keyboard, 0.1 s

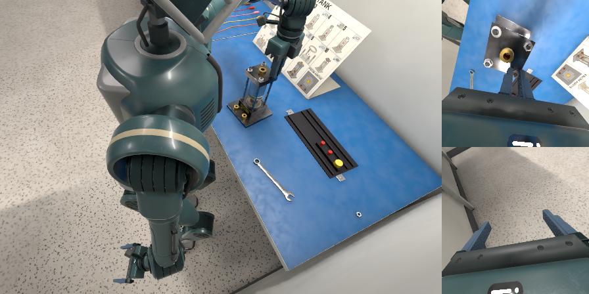R -314 1090 123, -82 57 0, 1 0 100, 110. L 214 476 605, 0 100 -1, 73 0 68, 12. Base. Camera 1568, 7 84 55, 100 -9 0

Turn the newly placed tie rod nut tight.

L> z10
